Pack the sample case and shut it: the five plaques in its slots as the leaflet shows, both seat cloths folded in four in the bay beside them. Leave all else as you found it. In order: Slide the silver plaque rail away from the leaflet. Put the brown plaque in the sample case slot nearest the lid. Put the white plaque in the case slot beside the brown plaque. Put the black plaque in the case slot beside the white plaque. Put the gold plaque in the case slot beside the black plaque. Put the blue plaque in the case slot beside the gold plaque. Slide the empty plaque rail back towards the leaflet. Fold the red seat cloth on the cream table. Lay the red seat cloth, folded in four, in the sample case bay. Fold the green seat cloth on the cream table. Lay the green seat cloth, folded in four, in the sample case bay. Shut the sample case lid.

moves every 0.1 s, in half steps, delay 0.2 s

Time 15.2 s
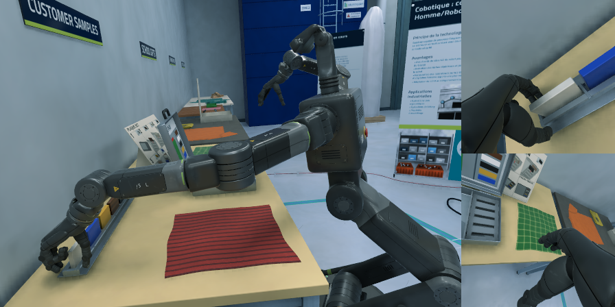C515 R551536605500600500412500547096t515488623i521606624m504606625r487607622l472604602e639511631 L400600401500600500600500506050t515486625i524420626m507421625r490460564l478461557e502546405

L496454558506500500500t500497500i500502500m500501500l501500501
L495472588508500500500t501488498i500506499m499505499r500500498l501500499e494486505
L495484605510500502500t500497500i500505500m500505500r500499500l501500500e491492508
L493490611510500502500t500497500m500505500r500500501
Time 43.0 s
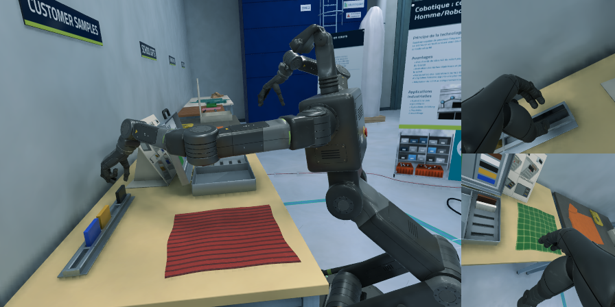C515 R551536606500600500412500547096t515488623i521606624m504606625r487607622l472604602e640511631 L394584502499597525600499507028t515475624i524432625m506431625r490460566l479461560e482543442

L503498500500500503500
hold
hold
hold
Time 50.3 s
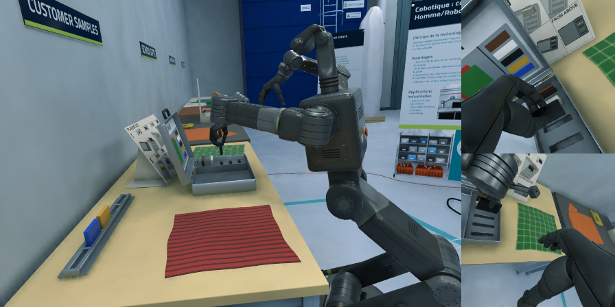C515 R551536606500600500412500547096t515488623i521606624m504606625r487607622l472604602e639510631 L485577588499600508600500507007t515466624i524443625m506444625r490457556l478458551e496528507

L500516497499502501500
L499534499496506501500
L499546499493508501500
L499544499493506501500
L500536497
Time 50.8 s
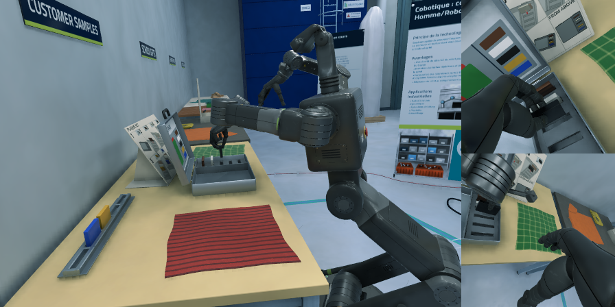C515 R551536606500600500412500547096t515488623i521606624m504606625r487607622l472604602e639510631 L485581588499600506600501504007t515466624i524443625m506444625r490457556l478458551e496530507

L501526499
L500516503e503524506
L501510504503500500500e501526504
L500506500511500501500
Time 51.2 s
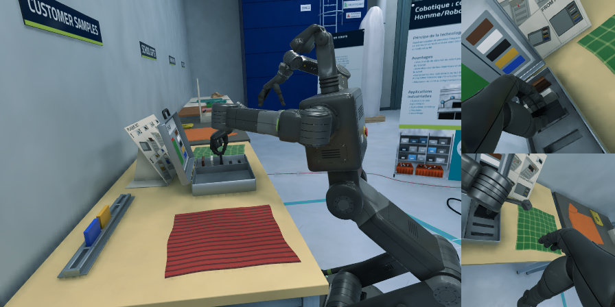C515 R551536606500600500412500547096t515488623i521606624m504606625r487607622l472604602e639510631 L485588588499600504600501502007t515466624i524443625m506444625r490457556l478458551e496534508

L502506493518500502500
L501506486524500503500
L502510482524500503500
L502516485517500501500
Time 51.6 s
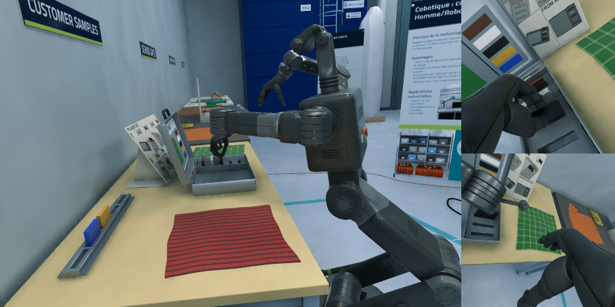C515 R551536606500600500412500547096t515488623i521606624m504606625r487607622l472604602e639510631 L485590589498599510600502502007t515466624i524443625m506444625r490457556l478458551e494538506

L501520489t500489497i499503499m500507497
L500516494t500496499i500501500m500502499
L502508496t500501500i500499500m500499500
Lt500501500i500499500
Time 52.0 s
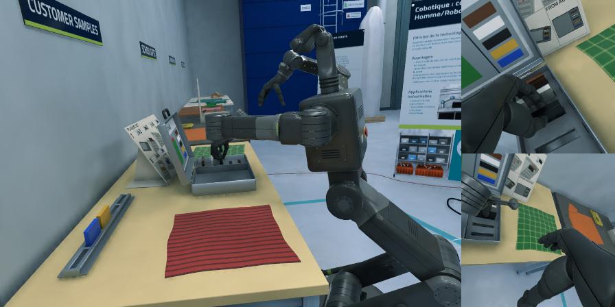C515 R551536606500600500412500547096t515488623i521606624m504606625r487607622l472604602e639510631 L485594587497598521600502503008t515466624i524443625m506444625r490457556l478458551e491541501

Lt500502500i500498500m500498500
Lt500502500i500497500m500498500
Lt500503500i500496500m500496500
hold
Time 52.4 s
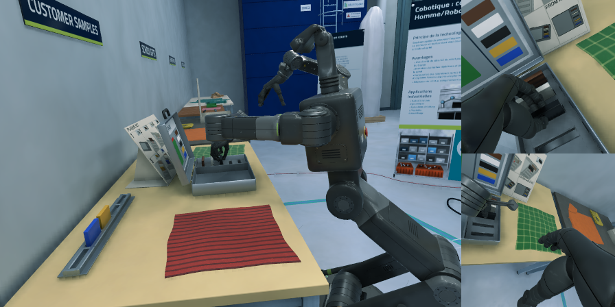C515 R551536606500600500412500547096t515488623i521606624m504606625r487607622l472604602e639510631 L485594587497598521600502503012t515468624i524441625m506442625r490457556l478458551e491542500

Lt500501500
hold
L500490497
L500470497
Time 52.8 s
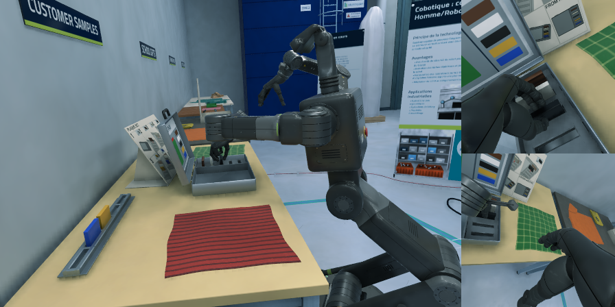C515 R551536606500600500412500547096t515488623i521606624m504606625r487607622l472604602e639510631 L485594587497598521600502503017t515471624i524437625m506439625r490457556l478458551e491542500

L500450494t500503500i500496500m500495500r500501502l500501502
L501436486t500504500i500495500m500494500r500503504l500501503
L502442463m500495500r500503504l501502506e487464471
L501460426i500498500m500497500r500501505l500501504e473474441
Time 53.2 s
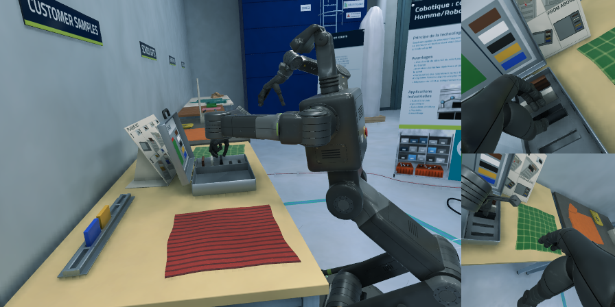C515 R551536606500600500412500547096t515488623i521606624m504606625r487607622l472604602e639510631 L485590586497598521600502503019t515471624i524436625m506437625r490457557l478458551e490540500

L501482397501500499500i500499500r500500504l500500503e464488412
L501496378r500500504l500500502e464500398
L502498374r500500502e469500388
L502498374500498500500r500500502e477500388
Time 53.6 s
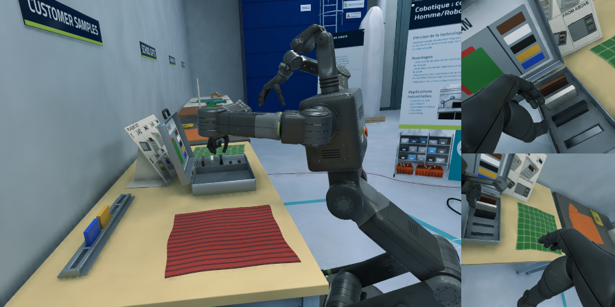C515 R551536606500600500412500547096t515488623i521606624m504606625r487607622l472604602e639510631 L485582572497598522600502503027t515474624i524432625m506432625r490460563l478460557e486535489

L502500374l501500501e486502389
L501500375e493502385
L497500374501500499500e504500376
L490498375l500501501
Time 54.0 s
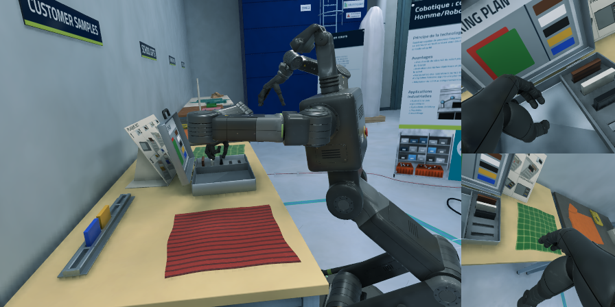C515 R551536606500600500412500547096t515488623i521606624m504606625r487607622l472604602e640510631 L485582547497597522600502503028t515475624i524432625m506432625r490460566l479460558e481535468

L481498374
L472500377499498499500
L462502381499498499500
L451502386
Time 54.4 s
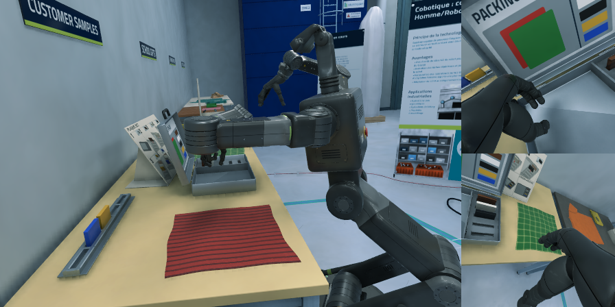C515 R551536606500600500412500547096t515488623i521606624m504606625r487607622l472604602e640510631 L482582526497597524600502503028t515475624i524432625m506432625r490460566l479461559e482536441

L440500392501500499500e574506376
L429500400e575502395
L420500408
L412502415500498500500
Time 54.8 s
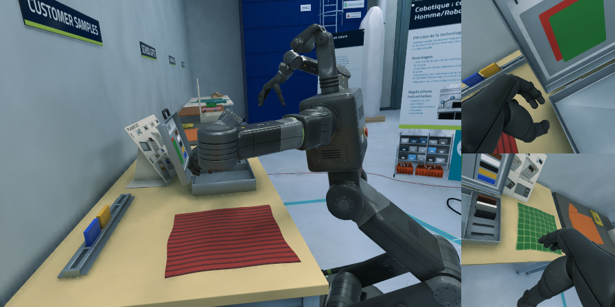C515 R551536606500600500412500547096t515488623i521606624m504606625r487607622l472604602e640510631 L471582502498597524600501504028t515475624i524432625m506432625r490460566l479461560e494538415

L405502421
L402502430501498501500
L396502435
L393502441
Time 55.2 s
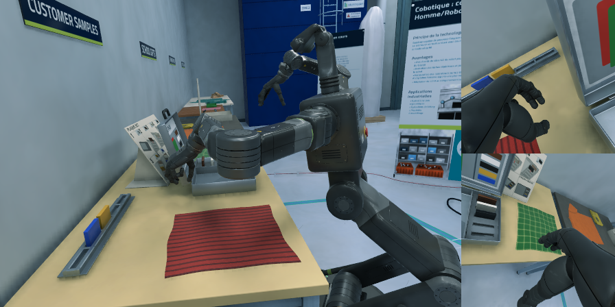C515 R551536606500600500412500547096t515488623i521606624m504606625r487607622l472604602e640510631 L454583485499597524600500505028t515475624i524432625m506432625r490460566l479461560e506539401

L391502445500498500500
L391502448
L391502448e475494523
L391502448501498501500
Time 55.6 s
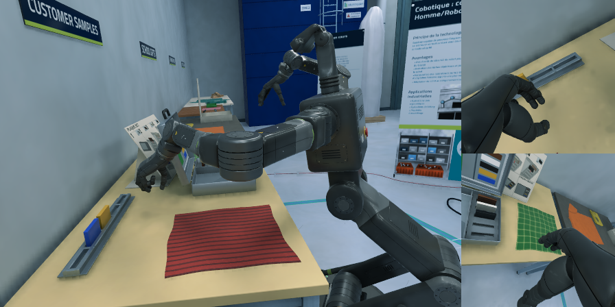C515 R551536606500600500412500547096t515488623i521606624m504606625r487607622l472604602e640510631 L432583474499597525600500506028t515475624i524432625m506432625r490460566l479461560e507540400

L389500449
L392500449
L402502454501500501500
L424502463
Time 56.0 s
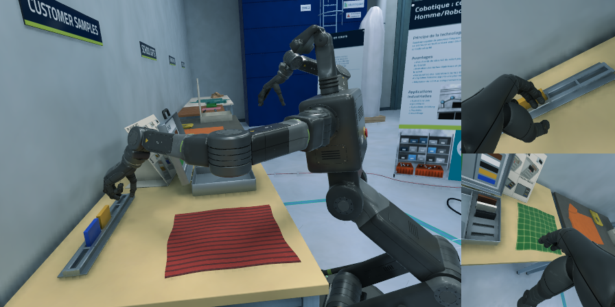C515 R551536606500600500412500547096t515488623i521606624m504606625r487607622l472604602e639511631 L410584463498597525600500506028t515475624i524432625m506432625r490460566l479461560e501539405

L449500479
L476498492
hold
hold
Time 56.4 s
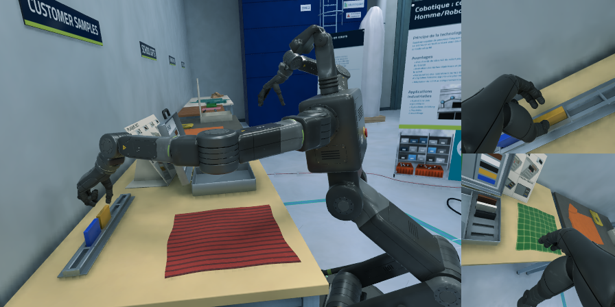C515 R551536606500600500412500547096t515488623i521606624m504606625r487607622l472604602e639511631 L396585457499597526600500506028t515475624i524432625m506432625r490460566l479461560e494540414

hold
hold
hold
hold
L503496503
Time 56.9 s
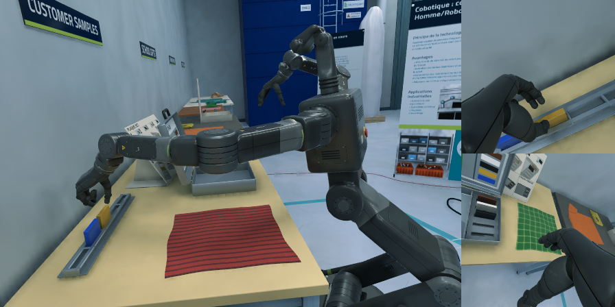C515 R551536606500600500412500547096t515488623i521606624m504606625r487607622l472604602e639511631 L396585457498597526600500506028t515475624i524432625m506432625r490460566l479461560e494540415

hold
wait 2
L503510500
L504522502500498500500t500497500i500503500m500502500
L504534502t500495500i500505500m500504500
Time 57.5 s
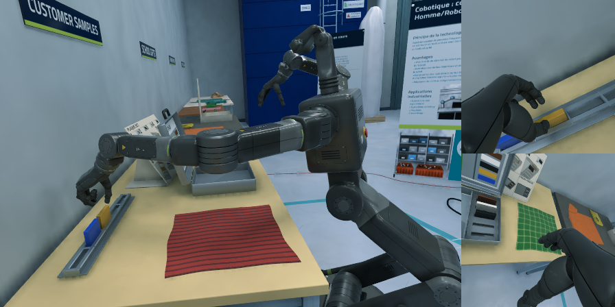C515 R551536606500600500412500547096t515488623i521606624m504606625r487607622l472604602e639511631 L396585457498597526600500506028t515475624i524432625m506432625r490460566l479461560e494540415

L504536502t500495500i500505500m500504500
L503534500t500495500i500505500m500505500
L503526500t500496500i500505500m500505500
L503514500t500496500i500505500m500505500
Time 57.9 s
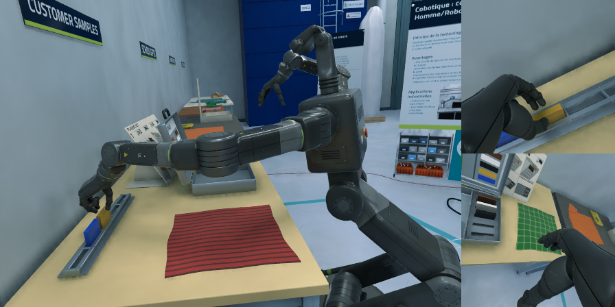C515 R551536606500600500412500547096t515488623i521606624m504606625r487607622l472604602e639511631 L396592458498597526600500507018t515470624i524437625m506436625r490460566l479461560e494542414

Lt500496500i500505500m500505500
Lt500495500i500505500m500505500
Lt500501500i499500500m500505500
Lt501494498i499503499m500501499
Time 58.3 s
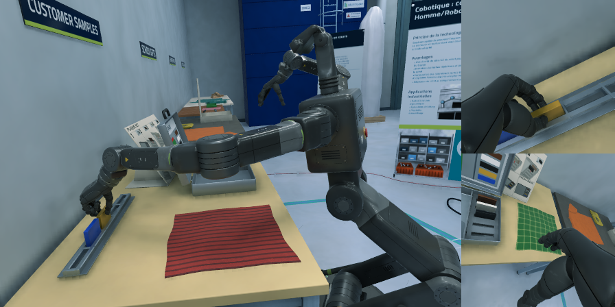C515 R551536606500600500412500547096t515488623i521606624m504606625r487607622l472604602e639511631 L396595457498597526600500507009t515466625i524442626m506441625r490460566l479461560e494543414

L501488501t501488496i499505498m500503498r500500497l500499498
L501468501t502483494i499507497m500505497l501500497
L501444501r500500497l501499497e500478500
L503428500i498508497m499507497r500500497l501499497
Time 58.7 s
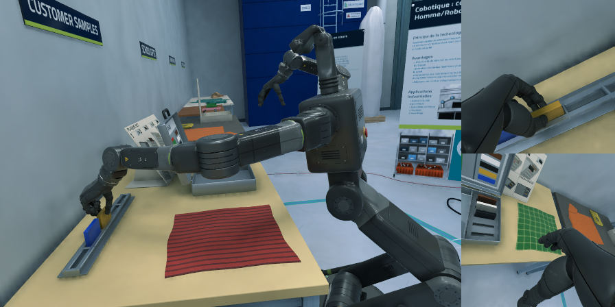C515 R551536606500600500412500547096t515488623i521606624m504606625r487607622l472604602e639511631 L396594457498597526600500507008t515465624i524443626m506442625r490460564l479461558e494543414

L512422505t501486496r500500497
L528428513499500499500r500500497l500500498
L554440527r500500497l500500498
L583458541497500500500
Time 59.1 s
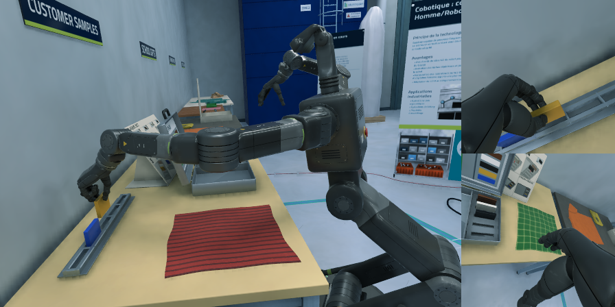C515 R551536606500600500412500547096t515488623i521606624m504606625r487607622l472604602e640510631 L397581458498597526600500507007t515465624i523443625m506442625r490460561l479460555e494539414

L602470551r500499498l500499498
L610476554497500500500
L612478555
L613478557496500498500r499499499l500499499e521490478
